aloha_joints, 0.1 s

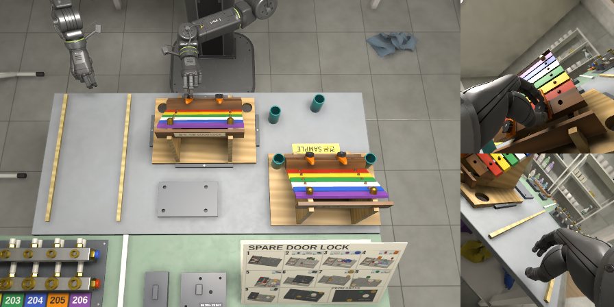R joints -17 72 -2 115 49 -40 22, 449 -374 90, 10 0 -100, 98 20 10, 30, tips 13 18 104, 20 61 105, 5 61 106, -8 34 56, -18 33 50. L joints 15 2 -61 92 -70 -69 90, 506 -53 95, 77 0 -64, -63 -19 -75, 20, tips 11 -22 104, 21 -53 105, 5 -56 105, -8 -36 47, -18 -35 43. Torso joints 761. Base. Camera 1126 77 1246, -34 1 -94, 1 100 0
[0.254, 0.034, -1.056, 1.599, -1.221, -1.198, 1.563, 0.24, 0.011, -0.022, 0.104, 0.021, -0.053, 0.105, 0.005, -0.056, 0.105, -0.008, -0.036, 0.047, -0.018, -0.035, 0.043, -0.299, 1.254, -0.042, 2.014, 0.860, -0.690, 0.387, 0.38, 0.013, 0.018, 0.104, 0.020, 0.061, 0.105, 0.005, 0.061, 0.106, -0.008, 0.034, 0.056, -0.018, 0.033, 0.050, 0.761, 0.000, 0.000, 0.000]

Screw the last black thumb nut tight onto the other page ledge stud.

[0.242, 0.040, -1.060, 1.630, -1.221, -1.207, 1.543, 0.29, 0.010, -0.020, 0.104, 0.021, -0.056, 0.105, 0.005, -0.059, 0.105, -0.008, -0.036, 0.047, -0.018, -0.035, 0.043, -0.301, 1.255, -0.040, 2.015, 0.860, -0.690, 0.388, 0.38, 0.013, 0.018, 0.104, 0.020, 0.060, 0.105, 0.005, 0.061, 0.105, -0.009, 0.033, 0.055, -0.018, 0.033, 0.049, 0.762, 0.000, 0.000, 0.000]
